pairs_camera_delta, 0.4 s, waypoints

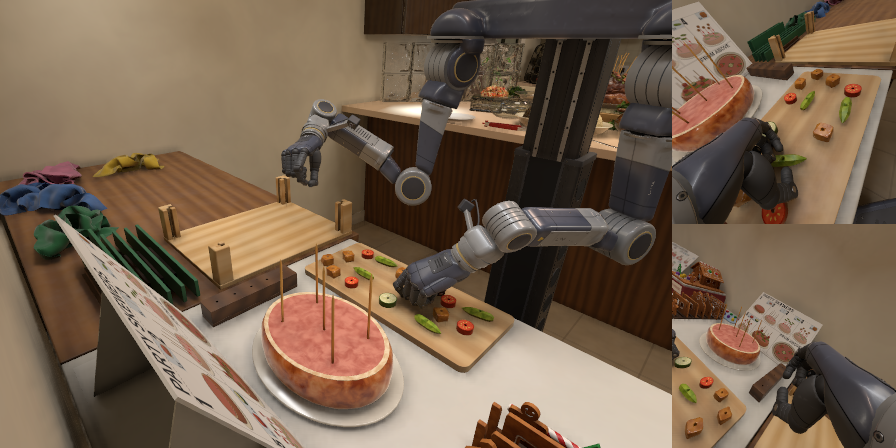R -67 -83 889, 1 100 -7, -41 -6 -91, 5, tips 17 33 106, 18 61 108, 6 44 74, -10 40 66, -21 39 60. L 171 150 797, -5 73 68, 99 -4 12, 14, tips 17 -27 106, 17 -68 108, 6 -44 75, -10 -40 66, -21 -39 60. Base. Camera 489, 1 -90 -43

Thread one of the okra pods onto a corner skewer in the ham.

R: position x=+0 y=+0 z=+0 grip=-1 thumb thumb_x=+0 thumb_y=+0 thumb_z=+0 index index_x=+0 index_y=+0 index_z=+0 middle middle_x=+0 middle_y=+0 middle_z=+0 ring ring_x=+0 ring_y=+0 ring_z=-1 little little_x=+0 little_y=+0 little_z=+0 | L: position x=+0 y=+0 z=-1 grip=-7 thumb thumb_x=+0 thumb_y=-5 thumb_z=+0 index index_x=+1 index_y=+6 index_z=+0 middle middle_x=+0 middle_y=+0 middle_z=+0 ring ring_x=+0 ring_y=+0 ring_z=+0 little little_x=+0 little_y=+0 little_z=+0 | base forward=+0 left=+0 turn_left=+0.0
